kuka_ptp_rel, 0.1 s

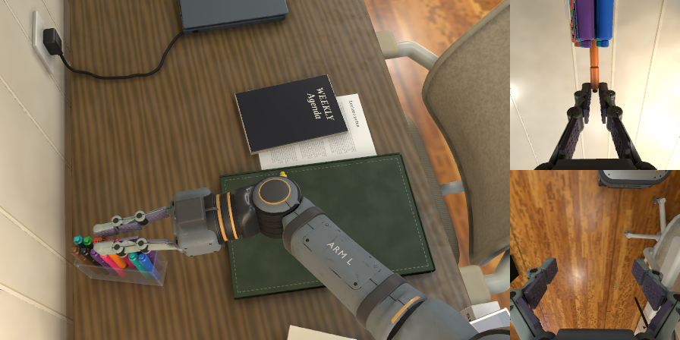R joints 0 0 116 0 -115 0, 423 -216 819, 0 0 -100, 0 100 0, 106. L joints 6 55 53 -36 -59 106, 391 866 942, 1 100 -9, -100 1 0, 12. Torso joints 710. Camera 145 701 1587, 44 -6 -90, -17 -99 -2

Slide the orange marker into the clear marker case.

L: PTP_REL {A1 1.94, A2 -1.47, A3 -3.07, A4 -2.93, A5 1.43, A6 1.45}
L: GRIP(6.9)
